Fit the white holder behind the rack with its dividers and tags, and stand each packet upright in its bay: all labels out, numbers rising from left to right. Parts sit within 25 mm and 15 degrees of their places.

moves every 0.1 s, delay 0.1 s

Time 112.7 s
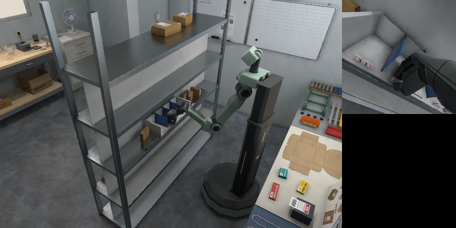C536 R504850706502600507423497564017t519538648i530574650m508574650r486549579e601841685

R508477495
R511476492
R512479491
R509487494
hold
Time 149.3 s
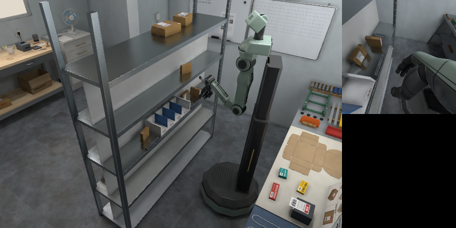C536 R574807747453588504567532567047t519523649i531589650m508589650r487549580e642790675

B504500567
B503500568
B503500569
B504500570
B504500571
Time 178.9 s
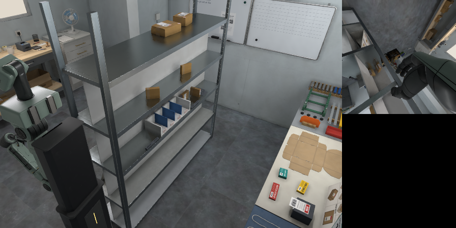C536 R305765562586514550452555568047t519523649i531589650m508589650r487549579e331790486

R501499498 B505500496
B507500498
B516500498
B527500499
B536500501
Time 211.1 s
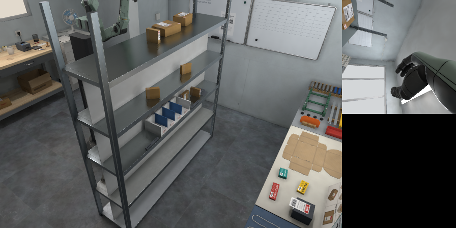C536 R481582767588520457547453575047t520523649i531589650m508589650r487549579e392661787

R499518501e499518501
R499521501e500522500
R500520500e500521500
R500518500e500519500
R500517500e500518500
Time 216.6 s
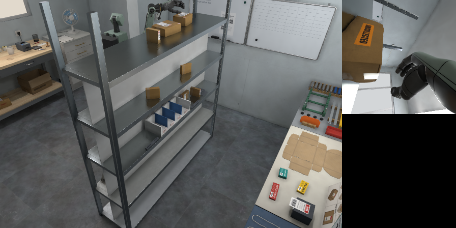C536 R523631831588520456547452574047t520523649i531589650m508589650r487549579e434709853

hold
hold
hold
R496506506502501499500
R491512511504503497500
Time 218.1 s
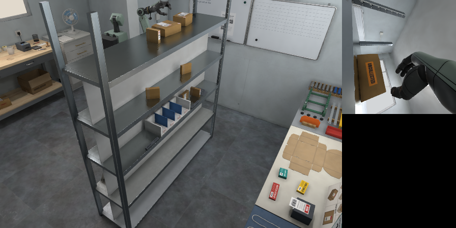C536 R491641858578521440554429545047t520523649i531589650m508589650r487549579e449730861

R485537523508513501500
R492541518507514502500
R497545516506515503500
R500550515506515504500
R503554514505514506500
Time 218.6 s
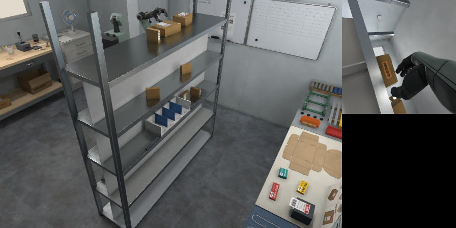C536 R482662869562529427561424521047t520523649i531589650m508589650r487549579e464741891

R504556513505514507500
R505558512505514508500
R504559513504514509500
R503560515504514510500
R501559518504513511500
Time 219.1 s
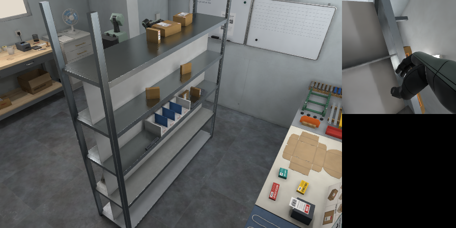C536 R483694875539542418572431498047t520523649i531589650m508589650r487549579e466768921

R498558519504511512500
R496557520504510513500
R495557520504510513500
R496557520504510514500
R497557520504510514500
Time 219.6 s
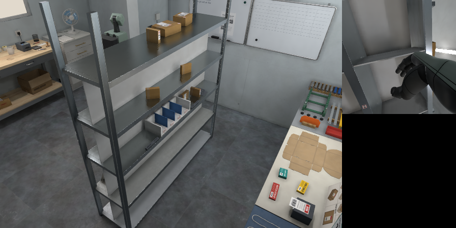C536 R481726885511554417583448478047t520523649i531589650m508589650r487549579e455793940

R499557519504509514500
R501558517504508514500
R505559514504508512500
R511559510503508511500
R517558505503508510500
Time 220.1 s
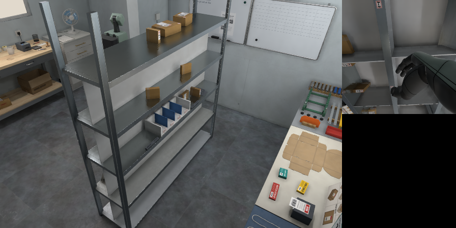C536 R480759895483558421587472461047t520523649i531589650m508589650r487549579e441813943

R523557501503507508500
R528554496503506505500
R532552492502506504500
R535549489502506503500
R538546487501505501500
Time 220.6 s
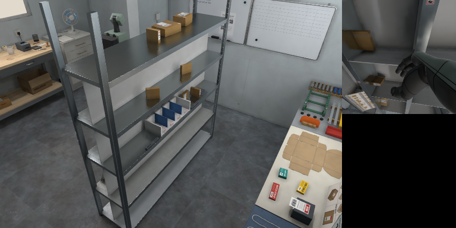C536 R492790895464557427584486447047t520523649i531589650m508589650r487549579e433824936

R540543485501505500500
R540540483501504499500
R538534483501503498500
R537530483500503498500
R535525483500502498500
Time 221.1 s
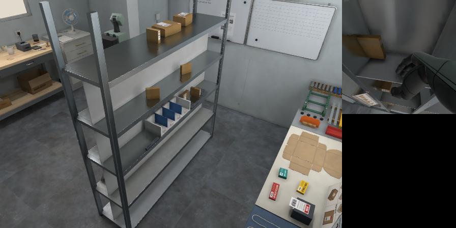C536 R513814887454557432577488438047t520523649i531589650m508589650r487549579e438820930

R533520484501501498500
R532516484501501498500
R528512485500501498500
R523508487500501498500
R517503491
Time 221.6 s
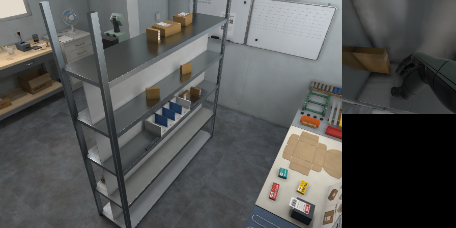C536 R530825878451556434573486434047t520523649i531589650m508589650r487549579e449807926

R509499496
hold
hold
hold
hold
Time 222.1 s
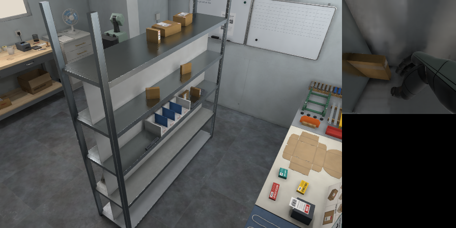C536 R534826875451557434573486433047t520523649i531589650m508589650r487549579e452803924

hold
R501500499
hold
hold
hold
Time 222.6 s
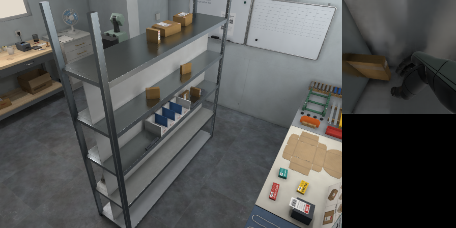C536 R534826875452557434573486434047t520523649i531589650m508589650r487549579e453803924

R506501506501498500500t500504500i500496500m500497500
R511502512501496500500t500503500i500498500m500499500
R513498516501495500500t500508499i500496499m500497499r500500498
R513495516502494500500t500501500i500498500m500498500r500500501
R514493516503493500500t500503500i500497500r500500501
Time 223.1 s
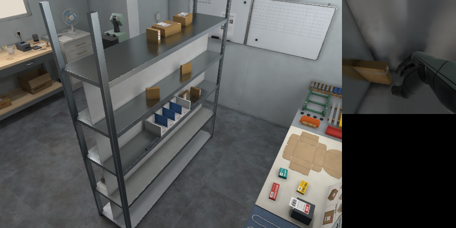C536 R539826880455558432577487438038t520529648i531585650m508586649r487549578e454800926

R513496515503493500500t500498501i500500501m500500501
R512504513504494501500i500501500
R510512510505494502500t500498500i500501500
R505518505505495503500m500499500
R500521500504496503500
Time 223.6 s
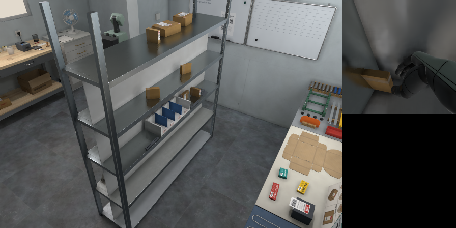C536 R546828887462562432584493447039t520527649i531585650m508586650r487549580e455797929

R498522496503497502500
R498521494503497502500
R497520494
R497517495502499501500
R498509497
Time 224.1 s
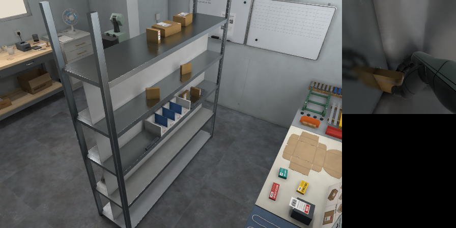C536 R545840885462564433587499451039t520527649i531585650m508585650r487549580e453801927

R499502499
hold
hold
Rt500504500i500496500m500496500
Rt500507500i500494500m500493500
Ri500494500m501495500
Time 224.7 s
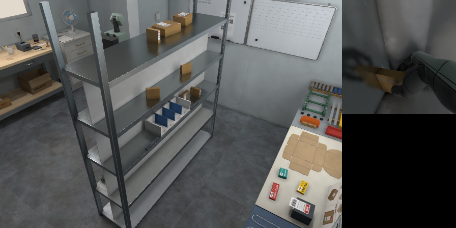C536 R545842884462564433587500451035t520529649i531583650m508583650r487549580e453802926

Rt500504500i500494500m501495500
Rt500504500i500495500m500496500
Rt500500499i500499500m500499500
Rt500507498i499497499m500498499r500500499
Rt501514496i499494498m500495497r500500496
Rt501518495i499492497m499492496
Rm499493497r500500496
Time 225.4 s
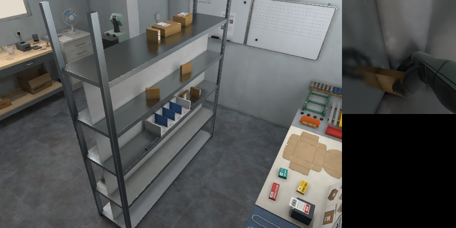C536 R545842884462564433587500451023t520535648i530576650m509577650r487549578e453802926

Ri499491498m499492498r500500497
Rr500500497
R497494502m500492497r500501497
R493484505
R486477510r500501497
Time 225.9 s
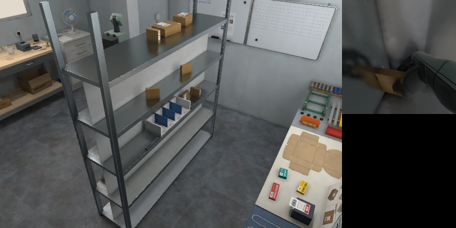C536 R544841884462564433587500451022t520535648i531576650m508576650r487549572e452803926

R478476515
R472480520i499492497r500501497
R468484526
R462491531
R453501534
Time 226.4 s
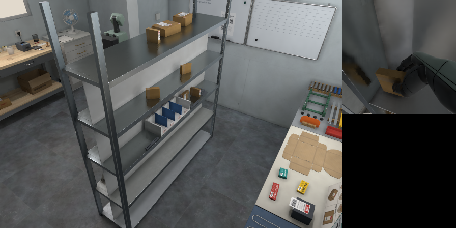C536 R532830894464565433588500452022t520535648i531576650m508576650r487551568e444814930

R449504533
R450499529
R460491522
R476485513
R490486506
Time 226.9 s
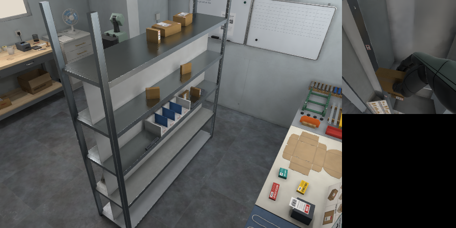C536 R507828910464565433588499452022t520535648i531576650m508576650r487551568e428828937

R497493502
R500498500
hold
hold
R500499500
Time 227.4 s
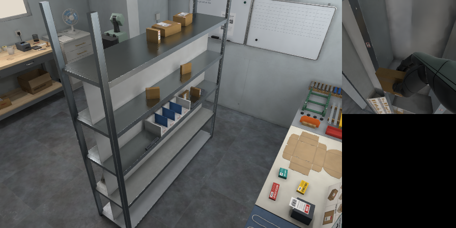C536 R504824911463565433587500451022t520535648i531576650m508576650r487551568e428828938

R500495500e500496500
R500490500e500491500
R500486500e499486500
R500482500e499482500
R500478500e500479500
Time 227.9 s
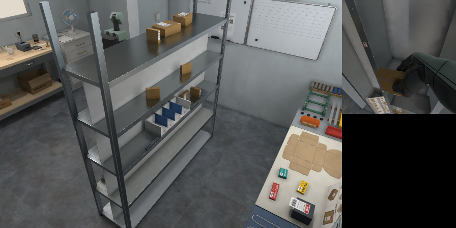C536 R504819911463564433587500451022t520535648i531576650m508576650r487551568e428824938

R500475500e501478501
R499476500e501479501
R499478500e500480500
R500480500e500480500
R500480501e500480500
